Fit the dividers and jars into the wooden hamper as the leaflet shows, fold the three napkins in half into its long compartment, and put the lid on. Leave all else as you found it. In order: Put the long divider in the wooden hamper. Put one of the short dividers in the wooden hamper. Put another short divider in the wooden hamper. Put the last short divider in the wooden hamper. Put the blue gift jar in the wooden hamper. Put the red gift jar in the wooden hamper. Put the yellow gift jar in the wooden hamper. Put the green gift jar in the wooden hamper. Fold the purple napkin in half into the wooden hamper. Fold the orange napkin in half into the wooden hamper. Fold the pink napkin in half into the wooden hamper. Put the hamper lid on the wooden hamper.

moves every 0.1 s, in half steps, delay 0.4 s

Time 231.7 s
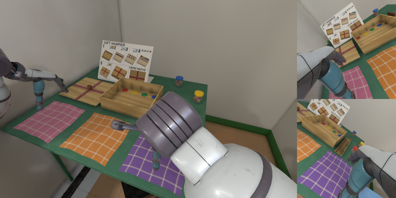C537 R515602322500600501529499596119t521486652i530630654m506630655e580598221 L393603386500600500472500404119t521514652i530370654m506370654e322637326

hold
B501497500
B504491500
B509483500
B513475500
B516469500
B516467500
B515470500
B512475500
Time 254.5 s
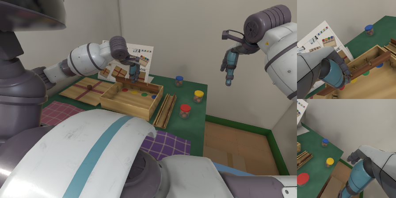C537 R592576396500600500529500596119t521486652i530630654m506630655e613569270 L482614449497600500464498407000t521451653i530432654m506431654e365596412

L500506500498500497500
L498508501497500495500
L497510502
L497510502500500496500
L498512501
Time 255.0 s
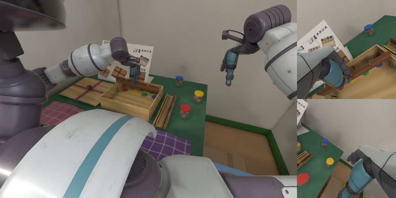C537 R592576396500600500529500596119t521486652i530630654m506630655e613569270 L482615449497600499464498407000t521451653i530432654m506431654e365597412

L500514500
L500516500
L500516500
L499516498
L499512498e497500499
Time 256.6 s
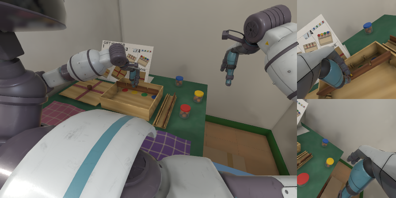C537 R592576396500600500529500596119t521486652i530630654m506630655e613570270 L482622449501600498464499407000t521451653i530432654m506431654e362601410

L498514501
L500516500
L500518500
L500520500
L500520500
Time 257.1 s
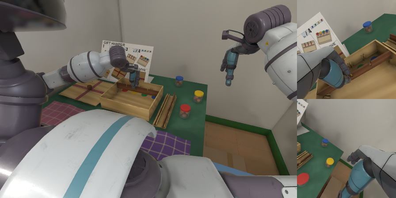C537 R592576396500600500529500596119t521486652i530630654m506630655e613570270 L482625449501600498464498407000t521451653i530432654m507431654e362602409

L500520500
L500518500
L500516500
L500512500
L500512500
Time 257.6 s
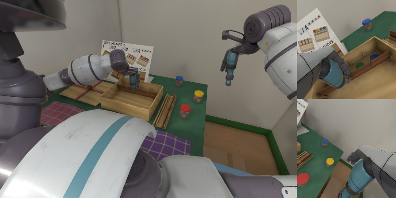C537 R592576396500600500529500596119t521486652i530630654m506630655e613570270 L482630449501600498464499407000t521451653i530432654m507431654e361605408

L500510500
L500508500
L500506500
L500506500
Le498496501
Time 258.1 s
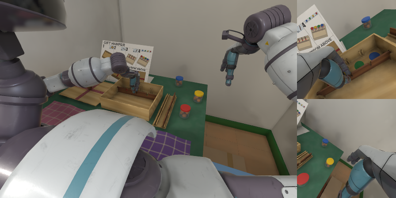C537 R592576396500600500529500596119t521486652i530630654m506630655e613570270 L482633449501600498464498407000t521451653i530432654m507431654e361607407

hold
hold
L500502500
L500498500
L500496500
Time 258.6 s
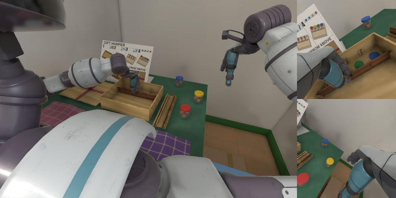C537 R592576396500600500529500596119t521486652i530630654m506630655e613570270 L482634449501600498464499407000t521451653i530432654m507431654e360607407

L500494500
hold
L500496500
hold
hold
hold
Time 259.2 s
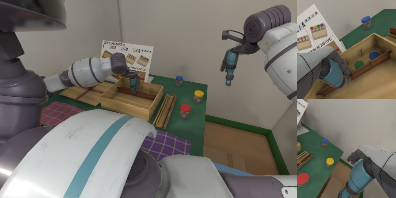C537 R592576396500600500529500596119t521486652i530630654m506630655e613570270 L482633449501600498464499407000t521451653i530432654m507431654e360606407

L500504500
L500508500t504475490m500510496
L500510500
L500510500
L500510500
L500512500
L500514500
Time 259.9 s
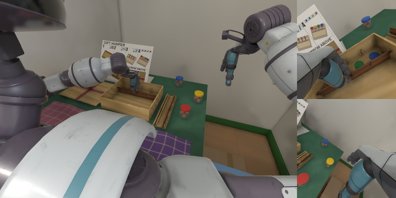C537 R592576396500600500529500596119t521486652i530630654m506630655e613570270 L482633449501600498464499407000t521451653i530432654m506431654e360607407

hold
hold
L500508500
L500504500
L500500500
L500498500
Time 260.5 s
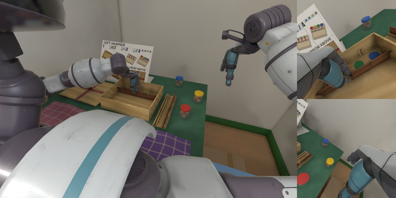C537 R592576396500600500529500596119t521486652i530630654m506630655e613570270 L482634449501600499464499407000t522451653i530432654m506432654e360607407

L500496500
hold
L500496500
hold
hold
hold
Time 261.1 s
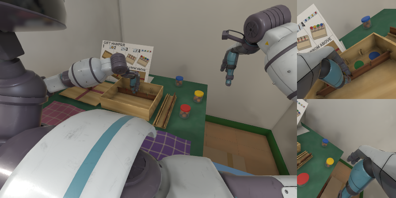C537 R592576396500600500529500596119t521486652i530630654m506630655e613570270 L482634449501600498464499407000t522451653i530432654m506432655e361607407

L500504500
L500506500
L499508498
Lt502481493i499512496m500507496
L500504500t501493498i500504499m500502499
Lt500501500i501500500m500499500
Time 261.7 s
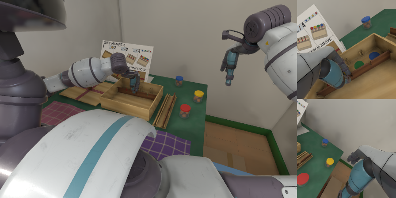C537 R592576396500600500529500596119t521486652i530630654m506630655e613570270 L482634449501600498464499407000t522451653i530432654m506432655e361607407

Li500500499
Li500499500m500499500
Lt500500499i500499500m500499500
Lt500502500i500497500m500497500
Lt500507500i500492500m500493500
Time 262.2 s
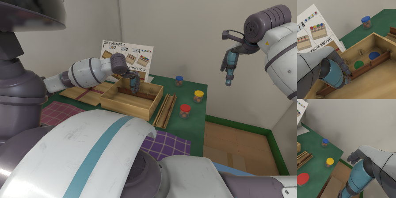C537 R592576396500600500529500596119t521486652i530630654m506630655e613570270 L482634449501600498464499407001t521453653i530431655m506431655e360607407

Lt500507500
Li500496500
Lt500502500m500499500
Li500501500
hold
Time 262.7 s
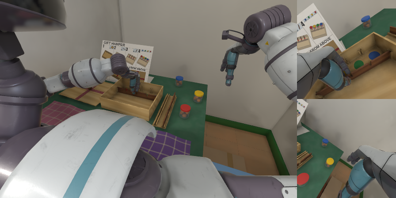C537 R592576396500600500529500596119t521486652i530630654m506630655e613570270 L482634449501600498464499407013t521458653i530425654m506425655e360607407

hold
L500490500
L500476500
L500452500e505472513
L501432497
L509420488500510500500
L519426473500520500500
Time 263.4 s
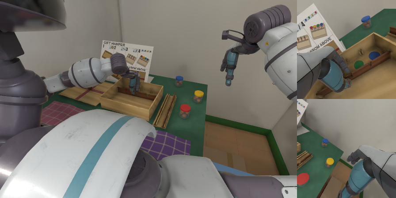C537 R592576396500600500529500596119t521486652i530630654m506630655e613570270 L482633449501600498464499407018t521461653i530423654m506423655e360607407

L527448462500530500500
L532474455500536500500
L533490454500538500500e506492503
L533494452500538500500
L533494452499538498500
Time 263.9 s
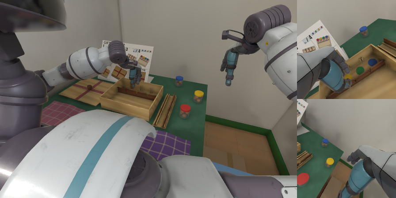C537 R592576396500600500529500596119t521486652i530630654m506630655e613570270 L484617445501600498456499410018t521461653i530423654m506423655e363600410

L534496451499538498500
L533494454499538498500
L534494451500538500500
L533494452500538500500
L534494451499538498500
